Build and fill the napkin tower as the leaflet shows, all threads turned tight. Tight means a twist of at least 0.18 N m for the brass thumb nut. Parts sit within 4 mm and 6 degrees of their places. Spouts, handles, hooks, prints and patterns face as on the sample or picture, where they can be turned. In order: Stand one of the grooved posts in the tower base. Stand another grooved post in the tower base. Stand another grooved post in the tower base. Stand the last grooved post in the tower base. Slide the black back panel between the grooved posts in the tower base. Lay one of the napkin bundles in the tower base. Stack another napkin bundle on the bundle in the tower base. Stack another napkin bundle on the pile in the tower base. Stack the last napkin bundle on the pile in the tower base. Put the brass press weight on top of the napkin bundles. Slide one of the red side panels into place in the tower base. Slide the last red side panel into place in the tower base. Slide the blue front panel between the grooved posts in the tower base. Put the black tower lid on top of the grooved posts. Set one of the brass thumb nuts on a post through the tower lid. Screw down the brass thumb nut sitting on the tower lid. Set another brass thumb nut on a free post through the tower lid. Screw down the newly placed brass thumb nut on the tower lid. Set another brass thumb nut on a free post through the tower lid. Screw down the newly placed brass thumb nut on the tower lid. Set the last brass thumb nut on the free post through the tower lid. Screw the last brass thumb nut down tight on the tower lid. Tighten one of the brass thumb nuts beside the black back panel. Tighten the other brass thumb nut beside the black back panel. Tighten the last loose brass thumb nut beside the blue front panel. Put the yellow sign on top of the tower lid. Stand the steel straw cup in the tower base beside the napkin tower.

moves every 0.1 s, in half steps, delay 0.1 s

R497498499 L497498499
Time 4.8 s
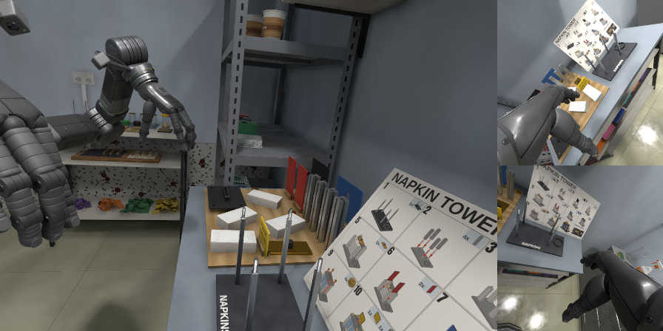C518 R451531305500600500596500473096t515488623i521606624m504606625r487607622l472604602e402495236 L454539405500600500404500527096t515512623i521394624m504394625r487393622l472396602e392542455

hold
Ri501500500r500489501l500498501
Ri502500500m501500500r500458494l502476507
Ri502500500m502500500r502437467l506446496
Rm502500500r503449447l507439468
Rr502477457l505461455
Rl501489465
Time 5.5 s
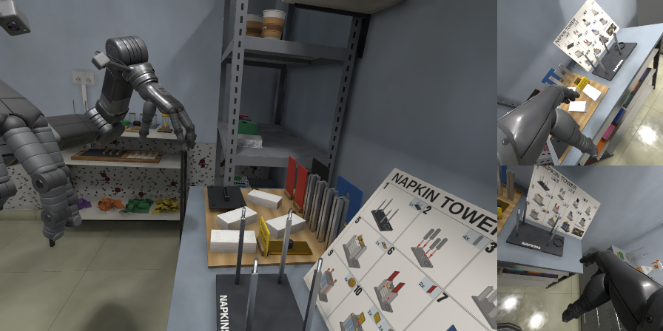C518 R451531305500600500596500473096t515488623i523605624m506606625r489543591l477550598e402495236 L454539405500600500404500527096t515512623i521394624m504394625r487393622l472396602e392542455

Rr500500496l500500486
Rr500500498l501500497
R496494497r500500498l501500498 L496492497
R496482497r500500498e499490503 L496480497e500490500
R495466498499500498500r500500498l500500498e497478504 L495466498499500498500e498476501
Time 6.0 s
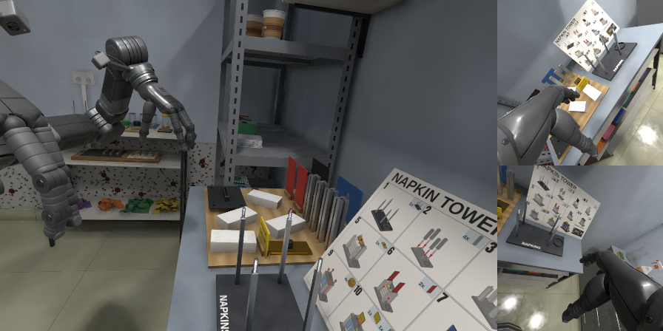C518 R451531305500600500596500473096t515488623i523606624m506606625r490539569l479538562e402494236 L454538405500600500404500527096t515512623i521394624m504394625r487393622l472396602e392541455

R494452501r500500498e495464507 L496454500e495460503
R494446501l500500499e490458507 L495446498e496450502
R497444499l500501499e490458507 L496444497e498446501
R499452498r500501499e492462506 L499452498e496452502
R501456497e492462506 L499456498e494454501
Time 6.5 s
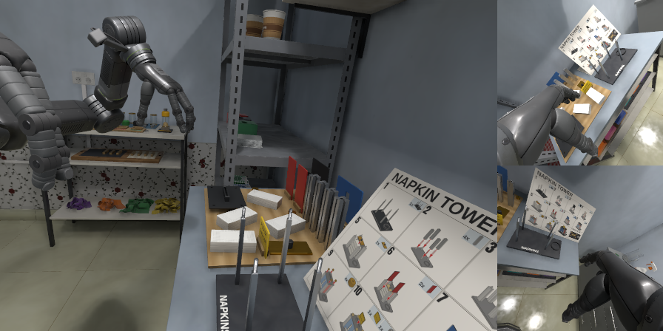C518 R450519305500600499596499473096t515488623i523606624m506606625r490539567l479538560e400486238 L454527405500600499404501527096t515512623i521394624m504394625r487393622l472396602e392531455

R499462498e493462504 L499460498e492456502
R499460498e493462504 L499458498e492454502
R499458498e493460504 L501456497e492452502
R499458498e493460504 L500456496e492452502
R501460497e493460504 L499458498e492454502
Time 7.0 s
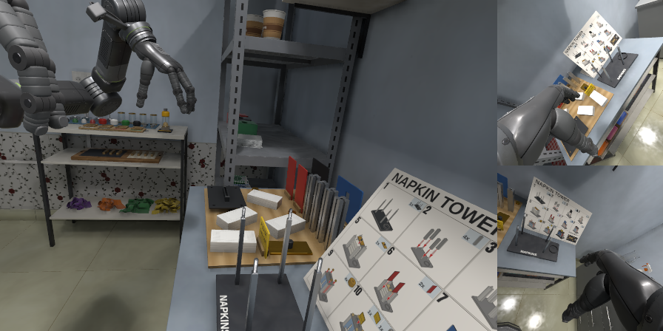C518 R450507305500600499596500473096t515488623i523606624m506606625r490540566l479539560e398474239 L454515405500600499404501527096t515512623i521394624m504394625r487393622l472396602e390516456

R501460497e496462504 L499460498e494456501
R501460497e496464504 L501460497e494456501
R499460498e497464504 L501458497e496456500
R498462496e497464504 L501462497e496458502
R501466497e499466503 L499462498e496460502
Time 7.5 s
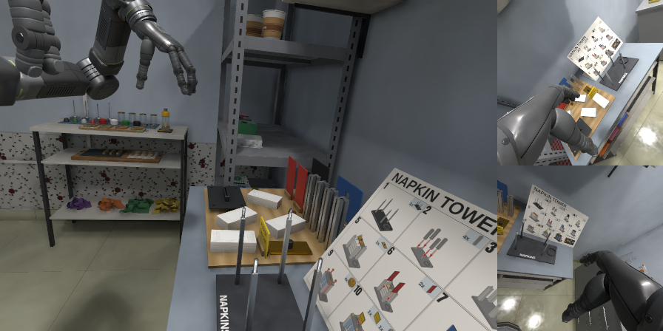C518 R451497305500600499596499473096t515488623i523606624m506606625r490540566l479539560e396465239 L454505405500600499404500527096t515512623i521394624m504394625r487393622l472396602e388504456

R501472497e500468500 L499470498e496464502
R501484497501500502500e503478501 L501482497e496478502
L501494497501500502500e498490501
Le500500500
hold
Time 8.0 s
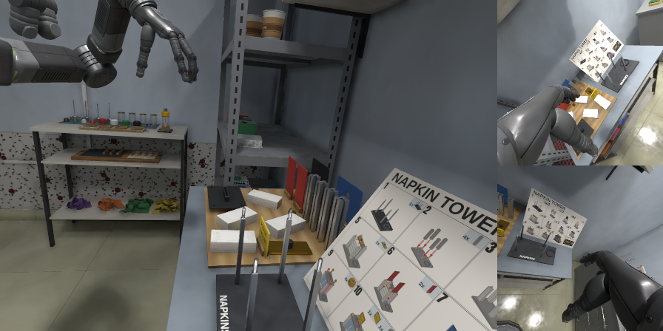C518 R451493305499600500596500473096t515488623i523606624m506606625r490540566l479539560e397460239 L454500405500600500404500527096t515512623i521394624m504394625r487393622l472396602e388499456

hold
hold
R494488487t500503501i500494501m500497500
R489482474t500508501i500489501m500492500 L498496496
R481492449t500512501i501486501m500488500
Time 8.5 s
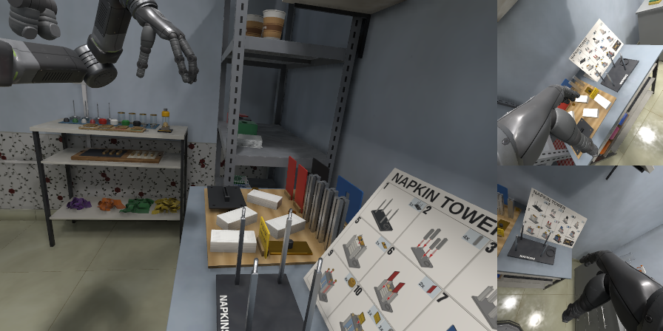C518 R451492304499600500596500473096t515489623i523602625m506605625r490540566l479539560e395460237 L455500405499600500404500527096t515512623i521394624m504394625r487393622l472396602e388498456

R474510426t500512500i501488500m500488500
R468522409t500511500i500489500m500488500
R465526403t500512500i500489500m500488500
R465526406t500514500i500488500m500488500
R465526408500500500500t500512500i500494500m500488500
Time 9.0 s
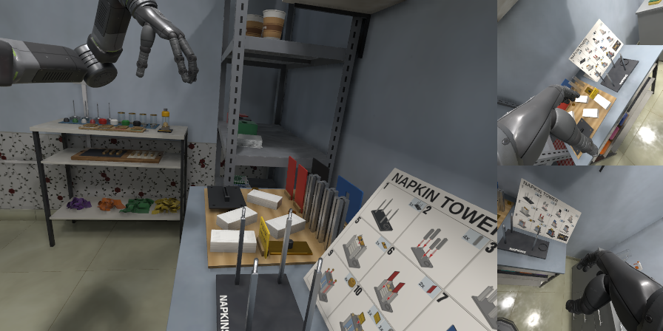C518 R444496283500600500596500473060t515508624i524582626m506585625r490540566l479539560e385466218 L454500405499600500404500527096t515512623i521394624m504394625r487393622l472396602e388498456

R468524413t500504500i500495500m500495500
R472524420t500503500i500497500m500495500
R480524441t500503500
R488522461t500502500i500498500
R494514483t501511498i499494499m500494498r500500498l500500498
